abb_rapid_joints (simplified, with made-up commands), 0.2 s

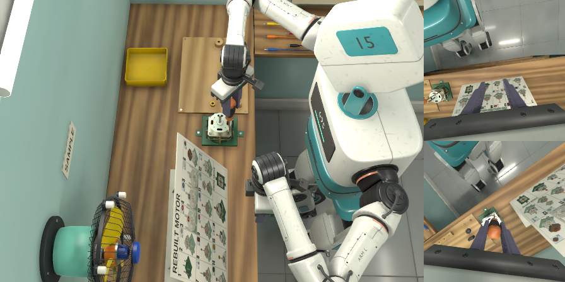R joints 100 48 -81 122 -75 100 -51, 357 -175 227, 0 0 -100, 80 61 0, 31. L joints 109 47 -79 121 -66 104 -111, 339 177 283, 0 0 -100, 16 99 0, 51. Torso joints 371. Base. Camera 526 628 1578, -6 -46 -89, -99 14 -1
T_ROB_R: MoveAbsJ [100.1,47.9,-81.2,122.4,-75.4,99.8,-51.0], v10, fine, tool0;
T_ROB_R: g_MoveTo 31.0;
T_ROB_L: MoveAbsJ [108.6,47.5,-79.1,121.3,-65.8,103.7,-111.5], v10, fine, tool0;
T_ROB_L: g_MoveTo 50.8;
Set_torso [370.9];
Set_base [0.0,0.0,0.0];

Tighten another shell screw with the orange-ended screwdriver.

T_ROB_R: MoveAbsJ [97.9,47.9,-78.8,122.6,-75.9,101.5,-79.1], v50, fine, tool0;
T_ROB_R: g_MoveTo 21.9;
T_ROB_L: MoveAbsJ [108.6,47.5,-79.1,121.4,-65.9,103.6,-111.4], v10, fine, tool0;
Set_base [-0.1,0.0,0.0];
